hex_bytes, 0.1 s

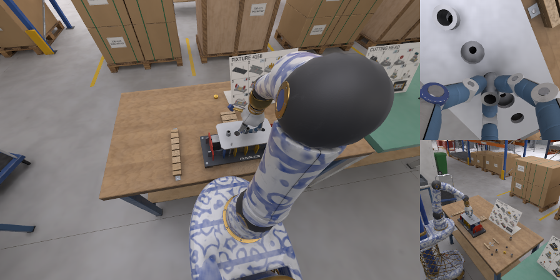R 165 551 422, -1 99 13, 77 -8 63, 13, tips 0 -13 146, 12 7 146, -15 8 146. Base. Camera 714, 0 83 55, 100 0 0

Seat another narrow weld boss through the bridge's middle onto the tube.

7FA7F2802800800800FFF800800800800800800800800800800800800
